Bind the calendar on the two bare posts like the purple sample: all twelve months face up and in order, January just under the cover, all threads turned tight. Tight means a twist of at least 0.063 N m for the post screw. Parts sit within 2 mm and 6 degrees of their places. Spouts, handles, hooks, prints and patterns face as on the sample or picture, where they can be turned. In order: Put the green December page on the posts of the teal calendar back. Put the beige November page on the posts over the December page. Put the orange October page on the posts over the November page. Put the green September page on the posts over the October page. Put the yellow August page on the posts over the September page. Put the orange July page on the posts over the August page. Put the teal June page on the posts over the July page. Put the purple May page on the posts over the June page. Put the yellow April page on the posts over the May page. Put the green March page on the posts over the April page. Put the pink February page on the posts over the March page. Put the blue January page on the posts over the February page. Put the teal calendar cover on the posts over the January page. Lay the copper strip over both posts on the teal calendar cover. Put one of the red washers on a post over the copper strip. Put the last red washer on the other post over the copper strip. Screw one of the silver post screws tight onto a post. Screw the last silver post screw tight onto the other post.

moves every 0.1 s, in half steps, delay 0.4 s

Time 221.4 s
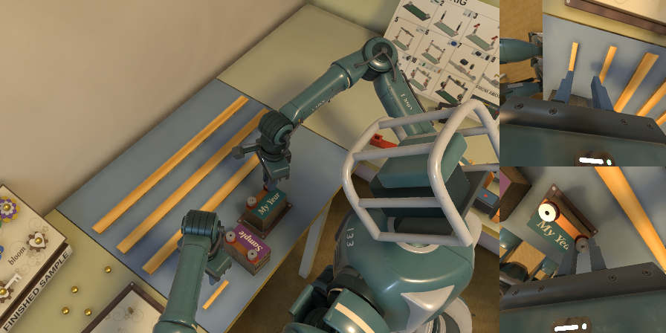C553 R518747424500600500473500596022e578678468 L482748360501600500420501561032e477688285

R500500500500612500500
R500500500500614500500
R500500500500614500500e501464469
R500500500500614500500
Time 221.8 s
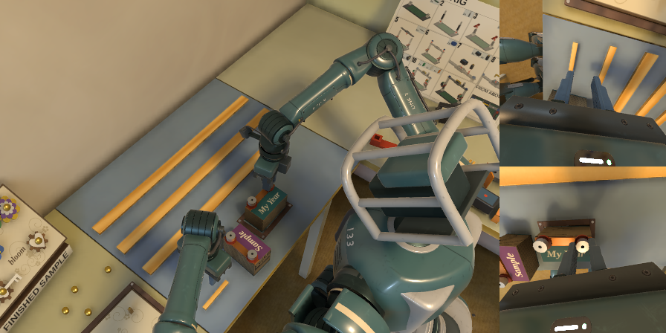C553 R518747424500600500553500585022e579672464 L482748360501600500420501561032e476688285

R500500500500606500500
R500498500500568500500
hold
hold
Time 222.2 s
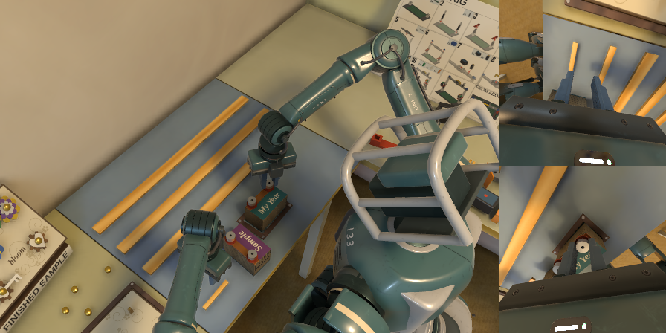C553 R518747424500600500599500517022e579665458 L482748360501600500420501561032e477688285

hold
hold
R498500501500530503500
R498500501500554503500
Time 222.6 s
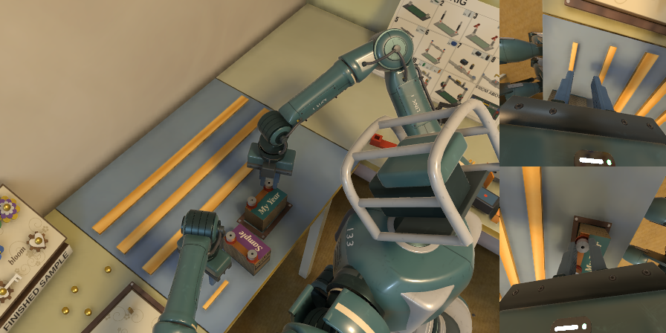C553 R518747424501600500597499477021e579661454 L482748360501600500420501561032e477688285

R500500500500540500500
hold
R500500500500504500500
hold
hold
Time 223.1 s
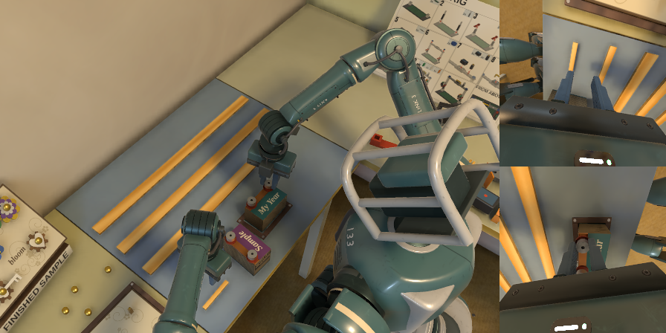C553 R518747424500600500589500455021e579659452 L482748360501600500420501561032e477688285

R500500500500540500500
R500500500500574500500
R500500500501556502500
hold
hold
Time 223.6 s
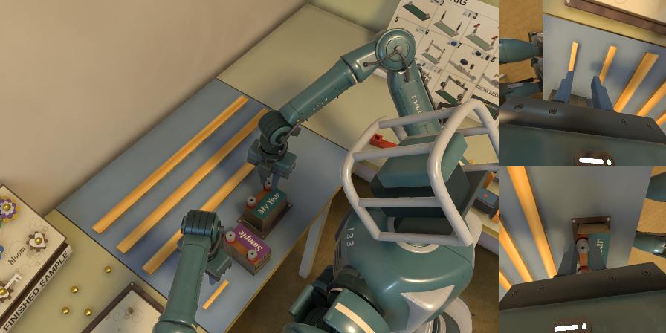C553 R518747424500600500588500453021e579659452 L482748360501600500420501561032e477688285

hold
R498500501500502500525
hold
hold
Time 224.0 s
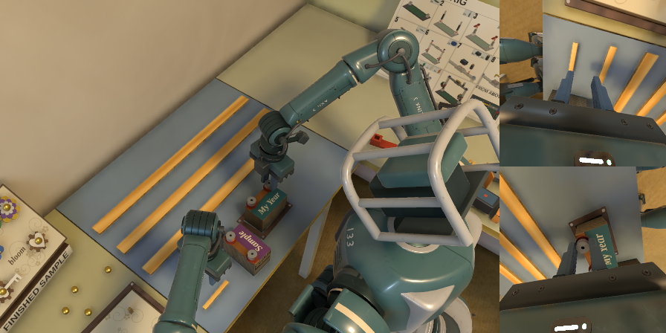C553 R518747424500600500567500425022e579656448 L482748360501600500420501561032e477688285

hold
hold
hold
R502488503500496500500
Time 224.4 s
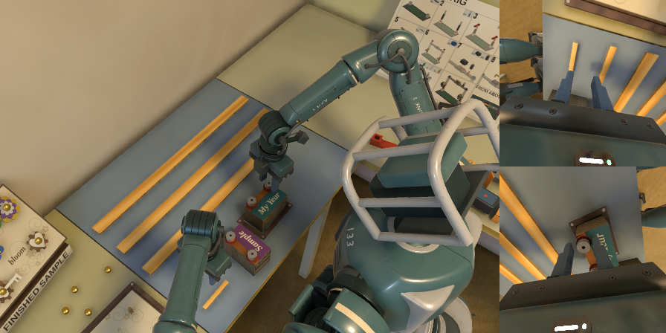C553 R518747424500600500566500425039e579656448 L482748360501600500420501561032e476688285

R507468510500490500500
R518452524500482500500
R533446543500474500500
R543446557500468500500
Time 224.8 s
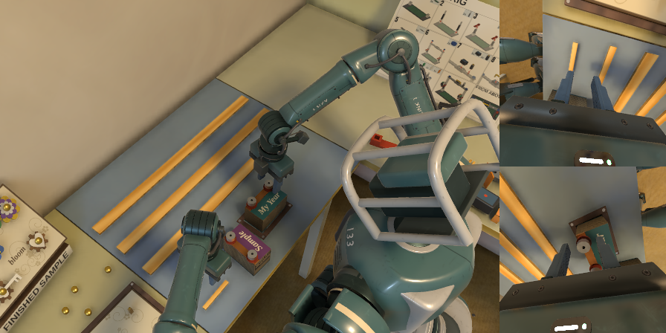C553 R518747424500600500566500425047e579656448 L482748360501600500420501561032e476688285

R549448561499464498500e573516550
R549450561500464497500e571538564
R549452565502464499500e568546564
R543464560502470499500e560536543
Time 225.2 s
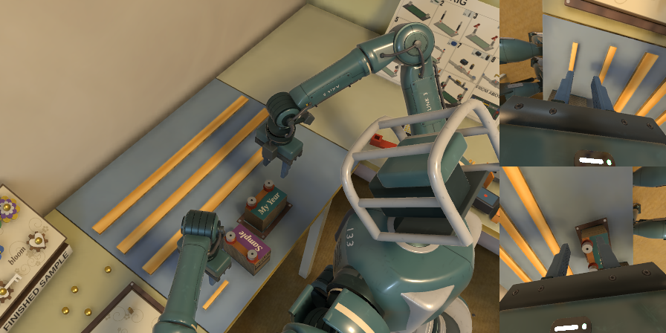C553 R523736431500600500577500436047e588654452 L481748360501600500420501561032e477688285

R535482546502476499500e544522525
R522494529502484499500e527514512
R510498513e511504504
hold
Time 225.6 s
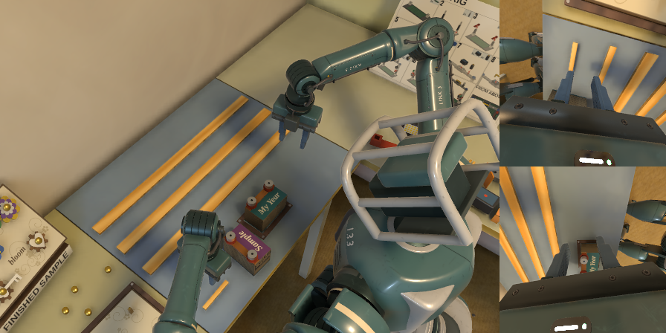C553 R534726445499600500591500459047e604661464 L482748360501600500420501561032e477688285

hold
hold
hold
hold
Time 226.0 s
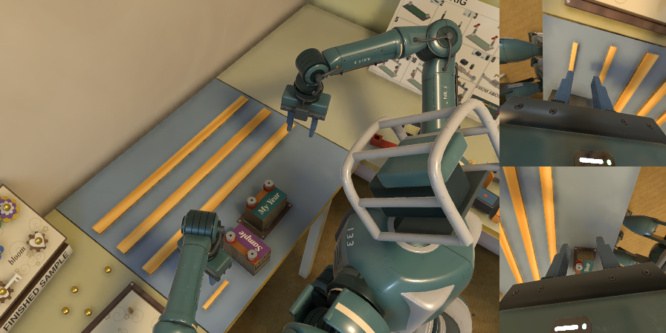C553 R538724450500600500595500469047e610665468 L482748360501600500420501561032e476688285

hold
hold
hold
hold
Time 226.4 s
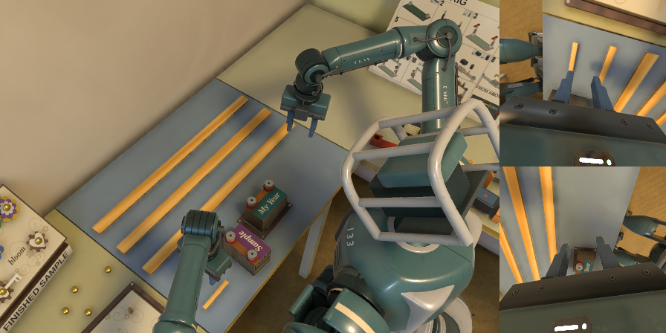C553 R538724450500600501595500468047e610664468 L482748360501600500420501561032e476688285

hold
hold
hold
hold
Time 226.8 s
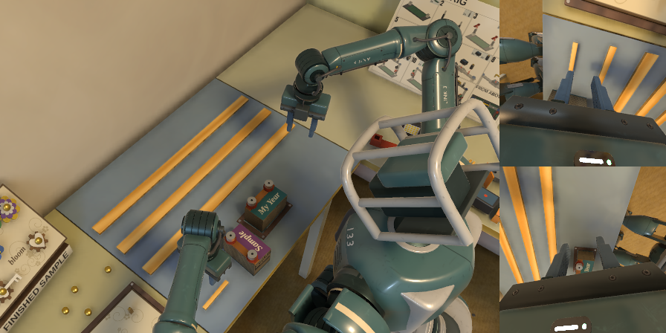C553 R538724450500600501595500468047e610664468 L482748360501600500420501561032e476688285

done
